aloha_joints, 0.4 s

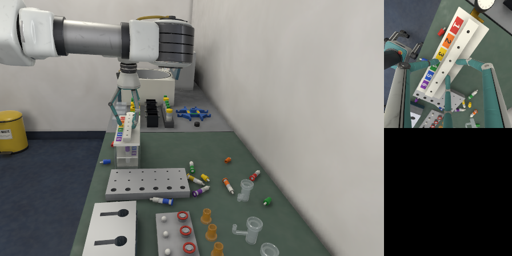R joints 50 90 -58 124 85 -82 123, 406 -478 141, 0 1 -100, 0 -100 -1, 51, tips 0 -34 200, 26 15 200, -27 15 200. Torso joints 401. Base. Camera -531 -531 541, 89 -19 -40, -18 -98 8
[0.869, 1.575, -1.016, 2.156, 1.482, -1.427, 2.155, 0.29, 0.000, -0.034, 0.200, 0.026, 0.015, 0.200, -0.027, 0.015, 0.200, 0.401, 0.000, 0.000, 0.000]

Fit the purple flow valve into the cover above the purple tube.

[0.933, 1.423, -0.957, 2.111, 1.475, -1.580, 2.227, 0.18, 0.000, -0.023, 0.199, 0.019, 0.011, 0.199, -0.019, 0.011, 0.199, 0.401, 0.000, 0.000, 0.000]
